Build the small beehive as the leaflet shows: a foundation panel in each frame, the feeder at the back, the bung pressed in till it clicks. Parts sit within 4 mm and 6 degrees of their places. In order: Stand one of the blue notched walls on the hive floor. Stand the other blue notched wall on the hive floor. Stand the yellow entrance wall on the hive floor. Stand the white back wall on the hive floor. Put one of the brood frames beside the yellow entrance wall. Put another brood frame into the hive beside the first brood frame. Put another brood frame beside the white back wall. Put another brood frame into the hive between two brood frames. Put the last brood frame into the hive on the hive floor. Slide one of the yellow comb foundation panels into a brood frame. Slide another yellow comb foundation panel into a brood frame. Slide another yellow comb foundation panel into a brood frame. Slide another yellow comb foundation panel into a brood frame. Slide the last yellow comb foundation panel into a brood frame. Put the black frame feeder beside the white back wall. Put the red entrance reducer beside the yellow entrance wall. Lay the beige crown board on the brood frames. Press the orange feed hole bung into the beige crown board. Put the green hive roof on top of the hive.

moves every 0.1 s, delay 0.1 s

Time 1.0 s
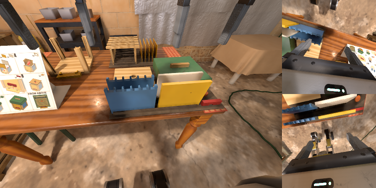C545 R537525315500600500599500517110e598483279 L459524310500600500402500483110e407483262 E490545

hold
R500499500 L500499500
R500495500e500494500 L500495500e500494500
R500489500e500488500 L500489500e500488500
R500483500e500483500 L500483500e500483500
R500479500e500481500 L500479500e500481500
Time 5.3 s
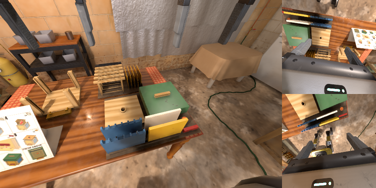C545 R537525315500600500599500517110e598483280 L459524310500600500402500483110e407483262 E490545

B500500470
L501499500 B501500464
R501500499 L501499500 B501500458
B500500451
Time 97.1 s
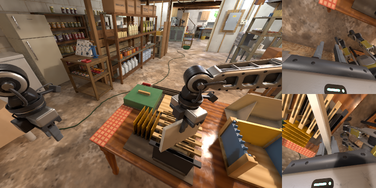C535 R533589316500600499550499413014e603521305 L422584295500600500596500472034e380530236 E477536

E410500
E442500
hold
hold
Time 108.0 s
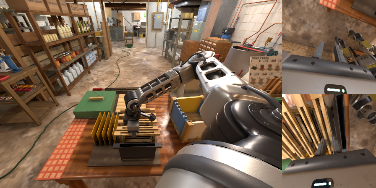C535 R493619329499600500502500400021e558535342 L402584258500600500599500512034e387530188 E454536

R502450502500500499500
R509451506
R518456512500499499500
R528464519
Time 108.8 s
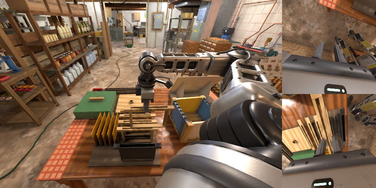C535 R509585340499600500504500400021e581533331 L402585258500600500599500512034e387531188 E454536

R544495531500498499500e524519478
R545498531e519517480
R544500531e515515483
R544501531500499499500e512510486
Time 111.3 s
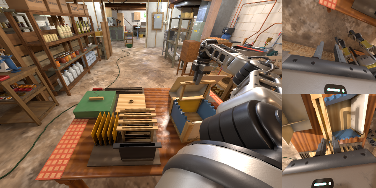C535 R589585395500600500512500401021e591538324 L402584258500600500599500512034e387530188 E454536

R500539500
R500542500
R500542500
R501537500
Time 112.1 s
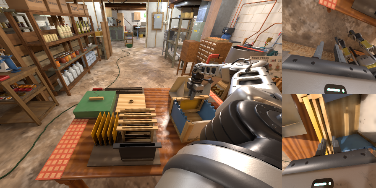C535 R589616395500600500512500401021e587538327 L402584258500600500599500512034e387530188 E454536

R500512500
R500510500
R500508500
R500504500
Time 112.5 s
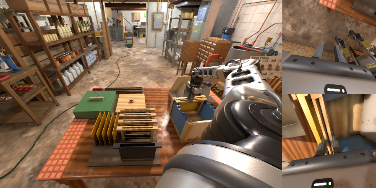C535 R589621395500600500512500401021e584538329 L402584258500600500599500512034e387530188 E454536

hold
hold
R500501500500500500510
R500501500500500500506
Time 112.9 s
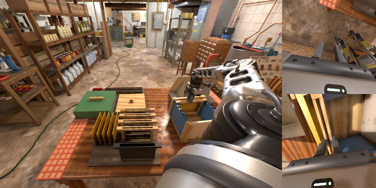C535 R589622396500600500511500401021e584538329 L402584258500600500599500512034e387530188 E454536

hold
hold
R499493500
R498480500
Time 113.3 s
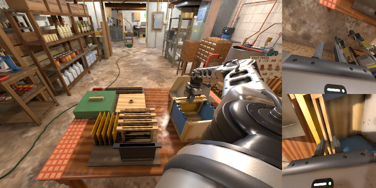C535 R589622395500600500512500401027e584538329 L402584258500600500599500512034e387530188 E454536

R488474498500500500511
R472476495
R458483493500501500500
R451492492500502500500
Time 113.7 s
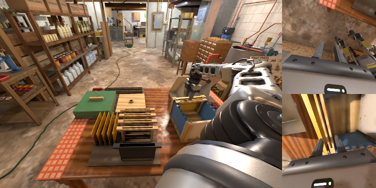C535 R583613394500600500512500401038e589538325 L402584258500600500599500512034e387530188 E454536

R449499491
R448503491499501500500
R448504491500502500500
R448505491500502500500
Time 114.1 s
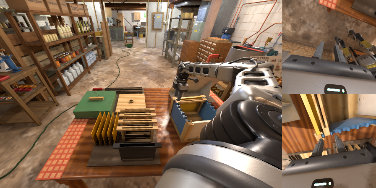C535 R561611391500600500509500400038e587537326 L402584258500600500599500512034e387530188 E454536

R449505491
R448505492500501501500
R448506492500502501500
R448506491
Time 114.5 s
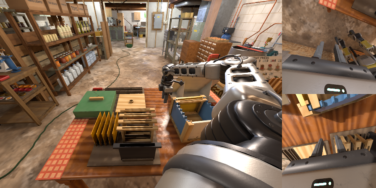C535 R538613387501600500507500400038e580536332 L402584258500600500599500512034e387530188 E454536

R449505491500501500500
R449504491500502500500
R449504492
R451503492500501501500
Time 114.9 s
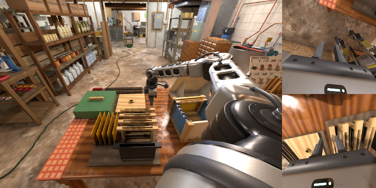C535 R515616383501600500504500400038e567536339 L402584258500600500599500512034e387530188 E454536

R456503493500501501500
R463502494500501500500
R475503496500501500500
R487505497
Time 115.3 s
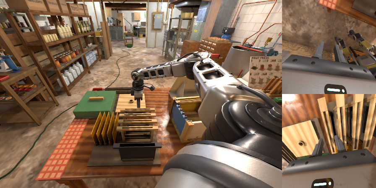C535 R496617380500600500503500400038e552536343 L402584258500600500599500512034e387530188 E454536

R495505499
R498503500
hold
hold
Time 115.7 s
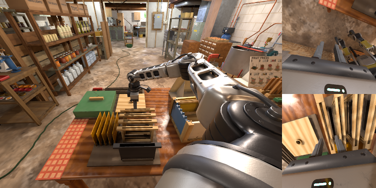C535 R492619379500600500502500400038e549537344 L402584258500600500599500512034e387530188 E454536

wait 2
R500508500
R500516500
R500518500
R500515501
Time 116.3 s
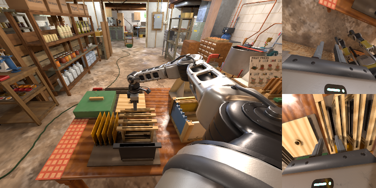C535 R492622379500600500502500400038e548539344 L402584258500600500599500512034e387530188 E454536

R500511500
R500507500
hold
R500501500
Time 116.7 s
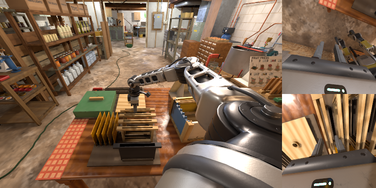C535 R492628379500600500502500400038e547541344 L402584258500600500599500512034e387530188 E454536

R500500500500500500462
R500500500
hold
hold
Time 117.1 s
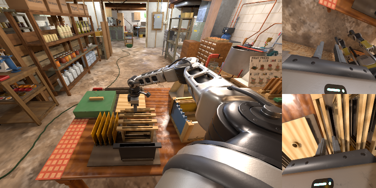C535 R492628379500600500502500400021e546541344 L402584258500600500599500512034e387530188 E454536

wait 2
R500489500
R500476500
R500465500
R501459500e511481499 Le500500499
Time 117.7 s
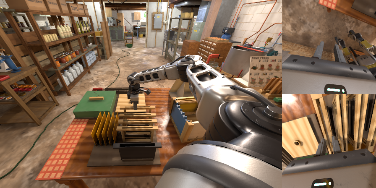C535 R492621379500600500502500400021e548539344 L402584258500600500599500512034e387530188 E454536

R509455500
R519454500
R527457500500499500500
R533459500
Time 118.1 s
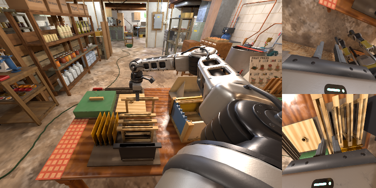C535 R498601379500600500502500400021e556532342 L402584258500600500599500512034e387530188 E454536

R538463500499499500500
R541468500499499500500
R546475500500498500500
R550483500
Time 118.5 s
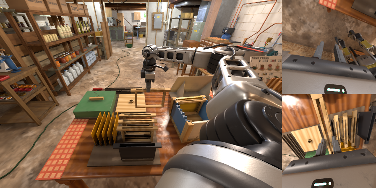C535 R515586379499600500504500400021e571530337 L402584258500600500599500512034e387530188 E454536

R552491500499499499500
R552496501499499499500
R553499501500498499500
R554500500
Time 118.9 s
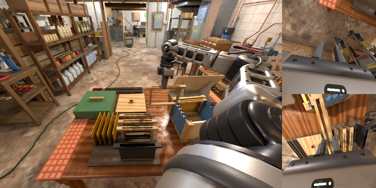C535 R538582379500600500507500400021e585534328 L402584258500600500599500512034e387530188 E454536

R553500500500499500500
R553500501500498500500e517515480
R553500500
R552500500500499500500
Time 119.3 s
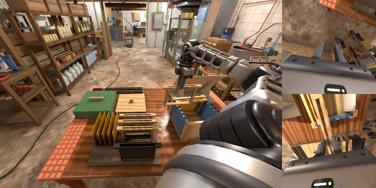C535 R561582379499600500509500400021e595540319 L402584258500600500599500512034e387530188 E454536

R552500500500499499500
R549500500500498499500
R541500500
R533500500e503505494
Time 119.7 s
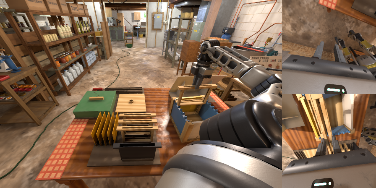C535 R583582379499600500512500401021e600544312 L402584258500600500599500512034e387530188 E454536

R521502500
R510505501
R503504500
hold
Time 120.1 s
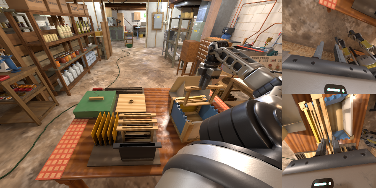C535 R591583380500600500512500401021e601545310 L402584258500600500599500512034e387530188 E454536

hold
hold
hold
R499510500500499500500
R499522500
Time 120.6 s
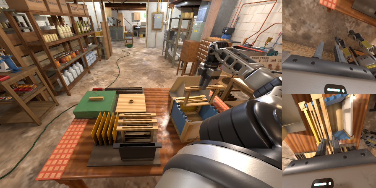C535 R591584379500600500512500401021e601545310 L402584258500600500599500512034e387530188 E454536

R500532500
R500539501e501505497
R500542500e500507498
R500542500e500505498
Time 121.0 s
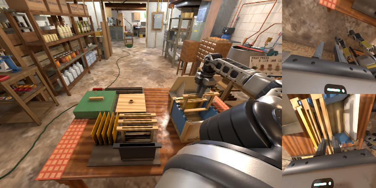C535 R591599380500600500512500401021e602546308 L402584258500600500599500512034e387530188 E454536

R500537500e499503501
R500531500e498503502
R500523500
R500516500
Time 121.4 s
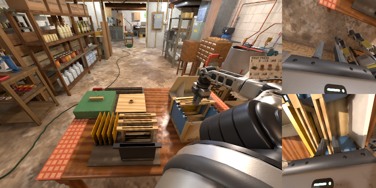C535 R591615379500600500513500401021e601548309 L402584258500600500599500512034e387530188 E454536

R500512500
R500511500
R499510500
R499508500
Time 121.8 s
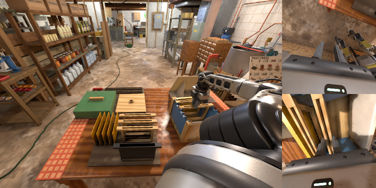C535 R591621379500600500512500401021e600548310 L402584258500600500599500512034e387530188 E454536

R500504501
hold
hold
R500501500500500500510
R500501500500500500509
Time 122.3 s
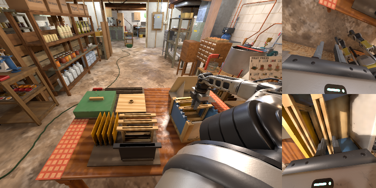C535 R591622380500600500512500401021e600548311 L402584258500600500599500512034e387530188 E454536

hold
hold
R500498500
R497488500
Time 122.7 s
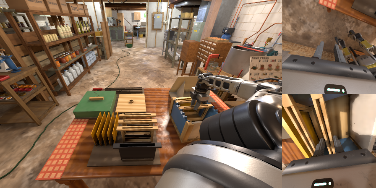C535 R591622379500600500512500401030e600548311 L402584258500600500599500512034e387530188 E454536

R492478499500500500508
R476482496e502501497
R458492494500501500500e499501501
R449497494500502500500e495496509
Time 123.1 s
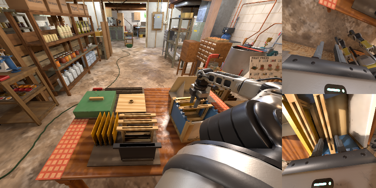C535 R586616379500600500512500401038e601548309 L402584258500600500599500512034e387530188 E454536

R448499494e493493512
R449501493500501500500e490488517
R449501493500502501500e487482521
R449501493
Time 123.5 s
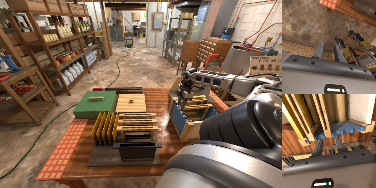C535 R563615376501600501510501400038e598545314 L402584258500600500599500512034e387530188 E454536

R448500493499501501500
R448500493500502500500
R449500493500502500500
R449500494
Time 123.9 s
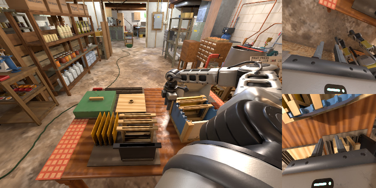C535 R540615373500600500507500400038e589538325 L402584258500600500599500512034e387530188 E454536

R449500494500501501500
R448501493500502501500
R449501493
R451502494500501500500
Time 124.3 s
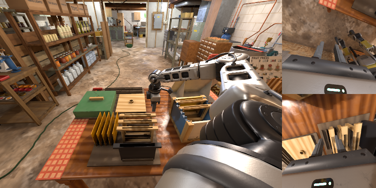C535 R518616370500600500505500400038e575534335 L402584258500600500599500512034e387530188 E454536

R454504494500502500500
R460503495
R469503496
R481505498
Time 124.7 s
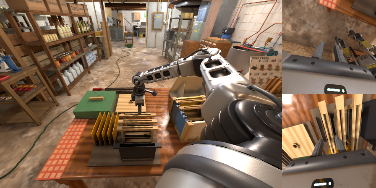C535 R498617367500600500502500400038e559533342 L402584258500600500599500512034e387530188 E454536

R491506499
hold
R500501500
hold
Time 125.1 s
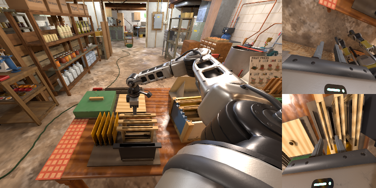C535 R492619366500600500502500400038e553533343 L402584258500600500599500512034e387530188 E454536

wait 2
R500508501
R500516501
R500518501
R500515500
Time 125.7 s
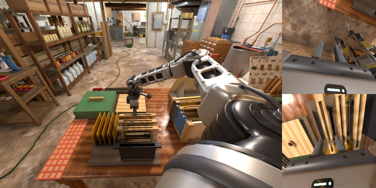C535 R492622367500600500503500400038e552535343 L402584258500600500599500512034e387530188 E454536

R500511500
R500508500
R500504500
hold
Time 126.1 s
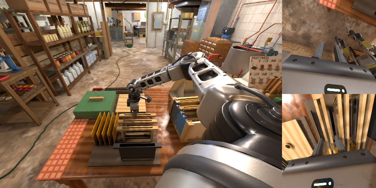C535 R492628367500600500503500400038e550537344 L402584258500600500599500512034e387530188 E454536

hold
R500500500500501500462
hold
hold
